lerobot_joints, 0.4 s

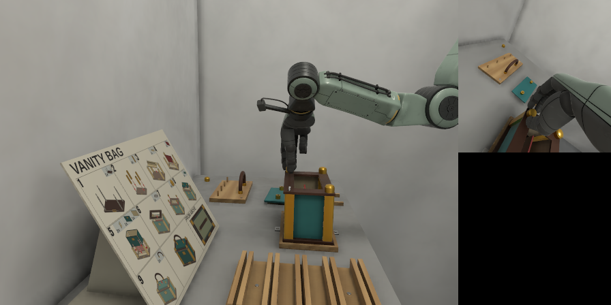R joints -27 24 84 -39 -111 88, 608 130 156, 0 0 -100, 27 -96 0, 17, tips 18 36 149, 31 72 151, 8 72 150, -13 51 68. Torso joints 784. Base. Camera 389 1086 373, 38 -91 -18, -92 -39 -1
{"j1.pos": -27.0, "j2.pos": 23.6, "j3.pos": 83.6, "j4.pos": -38.9, "j5.pos": -110.5, "j6.pos": 88.3, "grip.pos": 15, "thumb_x.pos": 18.4, "thumb_y.pos": 35.8, "thumb_z.pos": 148.6, "index_x.pos": 31.0, "index_y.pos": 71.8, "index_z.pos": 150.5, "middle_x.pos": 8.2, "middle_y.pos": 72.2, "middle_z.pos": 149.5, "ring_x.pos": -13.4, "ring_y.pos": 50.5, "ring_z.pos": 67.5, "t1.pos": 783.8, "forward.pos": 0.0, "left.pos": 0.0, "turn_left.pos": 0.0}

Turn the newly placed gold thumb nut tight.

{"j1.pos": -25.1, "j2.pos": 14.8, "j3.pos": 96.9, "j4.pos": -34.1, "j5.pos": -95.5, "j6.pos": 60.9, "grip.pos": 25, "thumb_x.pos": 19.3, "thumb_y.pos": 32.2, "thumb_z.pos": 148.6, "index_x.pos": 31.0, "index_y.pos": 79.8, "index_z.pos": 150.5, "middle_x.pos": 8.3, "middle_y.pos": 79.8, "middle_z.pos": 149.5, "ring_x.pos": -13.4, "ring_y.pos": 50.2, "ring_z.pos": 76.3, "t1.pos": 783.7, "forward.pos": 0.1, "left.pos": 0.0, "turn_left.pos": 0.0}
